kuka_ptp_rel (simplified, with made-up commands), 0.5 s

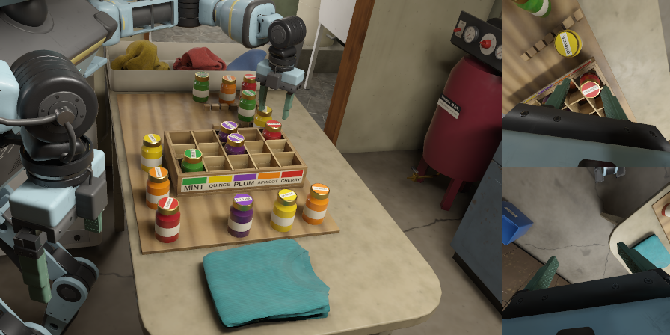R joints 17 123 31 124 124 -83 45, 379 -324 1039, 0 0 -100, 0 100 0, 110. L joints 122 67 -88 94 91 -93 -78, 519 433 904, 1 0 -100, 96 -27 1, 58. Torso joints 354. Base. Camera 625 -697 1470, -10 83 -55, 97 21 13

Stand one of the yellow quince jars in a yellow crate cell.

R: PTP_REL {A1 -0.08, A2 -0.03, A3 -0.04, A4 -0.10, A5 -0.05, A6 0.00, A7 -0.10}
L: PTP_REL {A1 -2.22, A2 7.76, A3 1.09, A4 -0.81, A5 -0.83, A6 0.92, A7 -8.62}
